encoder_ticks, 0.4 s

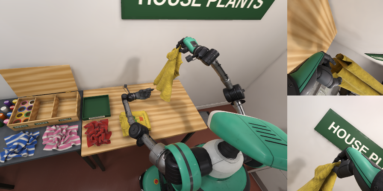R joints 110 13 -54 83 33 -79 46, 618 22 566, 66 12 -74, 73 13 68, 0, tips 12 41 122, 17 54 124, 7 45 63, -10 43 56, -22 41 51. L joints 67 23 -43 30 142 -87 56, 635 134 204, -19 -78 60, -39 62 69, 29, tips 15 -16 124, 15 -77 125, 6 -43 75, -10 -40 66, -21 -39 59. Torso joints 233. Base. Camera -17 449 971, 60 -24 -76, -25 -96 10
3298,2201,1437,2993,2420,1146,2571,0,12,41,122,17,54,124,7,45,63,-10,43,56,-22,41,51,2808,2313,1564,2394,3661,1054,2685,29,15,-16,124,15,-77,125,6,-43,75,-10,-40,66,-21,-39,59,233,0,0,2048

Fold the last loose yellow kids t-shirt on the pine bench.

3298,2201,1437,2993,2420,1146,2571,0,19,69,108,22,26,109,7,45,63,-10,43,56,-21,41,51,2791,2318,1568,2425,3672,1055,2766,29,15,-16,124,15,-77,125,6,-43,75,-10,-40,66,-21,-39,60,233,0,0,2048
